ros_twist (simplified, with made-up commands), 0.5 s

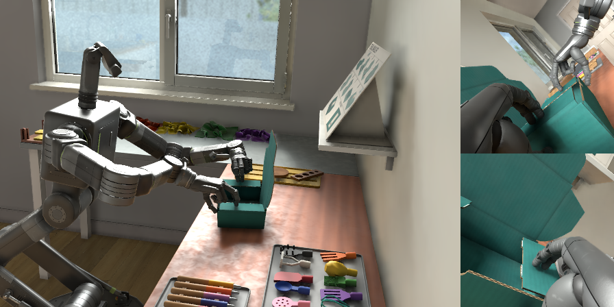R 556 -111 69, 46 8 -88, 89 -5 46, 62, tips 15 10 124, 23 84 126, 6 89 124, -10 40 65, -21 39 59. L 584 107 75, 22 -70 -68, -8 68 -73, 39, tips 15 -20 124, 24 -75 125, 6 -74 125, -10 -40 62, -21 -40 57. Base. Camera 729 -1595 731, -10 95 -30, 99 12 4

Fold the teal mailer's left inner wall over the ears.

right_twist: {linear: {x: -0.001, y: 0.001, z: 0.000}, angular: {x: 0.00, y: 0.00, z: 0.00}}
right_gripper: {position: 0.060}
right_thumb: {thumb_x: 0.000, thumb_y: 0.000, thumb_z: 0.000}
right_index: {index_x: 0.000, index_y: 0.000, index_z: 0.000}
right_middle: {middle_x: 0.000, middle_y: 0.000, middle_z: 0.000}
right_ring: {ring_x: 0.000, ring_y: 0.000, ring_z: 0.000}
right_little: {little_x: 0.000, little_y: 0.000, little_z: 0.000}
left_twist: {linear: {x: 0.000, y: -0.002, z: -0.025}, angular: {x: 0.32, y: 0.05, z: 0.00}}
left_gripper: {position: 0.028}
left_thumb: {thumb_x: 0.000, thumb_y: -0.002, thumb_z: 0.000}
left_index: {index_x: -0.002, index_y: 0.006, index_z: 0.001}
left_middle: {middle_x: 0.000, middle_y: 0.003, middle_z: 0.002}
left_ring: {ring_x: -0.002, ring_y: -0.002, ring_z: 0.001}
left_little: {little_x: 0.000, little_y: 0.000, little_z: 0.000}
cmd_vel: {linear: {x: 0.000, y: 0.000}, angular: {z: 0.000}}
